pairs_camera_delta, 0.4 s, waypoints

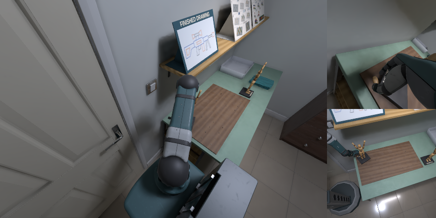R 132 111 1094, -9 65 75, 34 -69 64, 19, tips 15 23 124, 15 70 125, 6 43 75. Base. Head -46 49. Camera 944, 0 -66 -75

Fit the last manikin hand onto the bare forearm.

position x=+1 y=-3 z=+6 rotation rx=+0.2 ry=+0.1 rz=+2.6 grip=+1 thumb thumb_x=+0 thumb_y=+0 thumb_z=+0 index index_x=+0 index_y=+0 index_z=+0 middle middle_x=+0 middle_y=+0 middle_z=+0 | base forward=+0 left=+0 turn_left=+0.0 | head pan=+0.1 tilt=+0.0
